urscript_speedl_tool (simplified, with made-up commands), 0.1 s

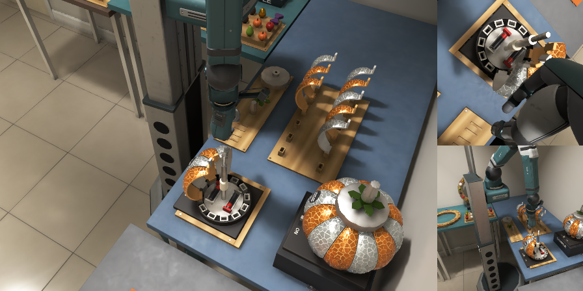R 39 763 653, 30 72 63, -41 69 -60, 7, tips 15 31 125, 15 62 125, 7 42 72. Base. Camera 978, 0 79 61, 100 0 0

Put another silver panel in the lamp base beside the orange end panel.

speedl(in_tool([0.102, -0.136, 0.134, 0.16, -1.38, -1.46]), a=5)
rq_move(238)
set_thumb([0.000, 0.000, 0.000])
set_index([0.000, 0.000, 0.000])
set_middle([0.000, 0.000, 0.000])
set_base([0.000, 0.000, 0.00])
